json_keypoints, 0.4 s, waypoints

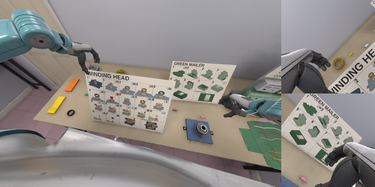R 420 -352 222, 0 0 -100, 100 0 0, 57, tips 15 11 124, 24 83 125, 6 83 125. L 419 347 363, 0 -1 -100, -100 0 0, 73, tips 15 -2 124, 24 -91 125, 6 -91 125. Base. Head 14 55. Camera 105 18 667, 56 14 -82, 24 -97 0
{"right": {"points": [419.5, -352.4, 341.9, 380.9, -352.2, 221.9, 458.3, -352.0, 222.0], "thumb": [14.5, 10.9, 124.2], "index": [24.0, 83.3, 125.1], "middle": [6.3, 83.1, 125.0]}, "left": {"points": [418.3, 347.5, 482.6, 372.1, 346.9, 362.4, 465.4, 346.6, 362.8], "thumb": [14.9, -2.4, 124.3], "index": [24.3, -90.6, 125.1], "middle": [6.3, -91.0, 125.5]}, "base": [0.0, 0.0, 0.000], "head": [0.244, 0.956]}

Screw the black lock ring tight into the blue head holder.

{"right": {"points": [419.2, -352.8, 341.9, 380.6, -352.5, 221.8, 458.4, -352.3, 222.0], "thumb": [14.7, 10.6, 124.2], "index": [23.9, 84.0, 125.5], "middle": [6.3, 84.0, 125.0]}, "left": {"points": [418.4, 347.1, 482.7, 371.7, 346.7, 362.6, 465.7, 346.4, 362.9], "thumb": [14.9, -1.8, 124.2], "index": [24.3, -91.3, 125.1], "middle": [6.3, -90.9, 125.5]}, "base": [1.6, -5.8, 0.050]}
